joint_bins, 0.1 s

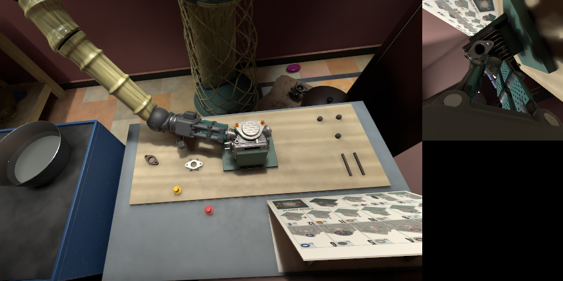R joints 101 56 27 99 75 -55 146, 756 -307 103, 62 78 0, -58 47 -66, 28. Torso joints 741. Camera 1079 -404 670, -48 9 -87, 36 93 -10

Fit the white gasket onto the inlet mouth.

128 128 128 128 128 128 128 63 128
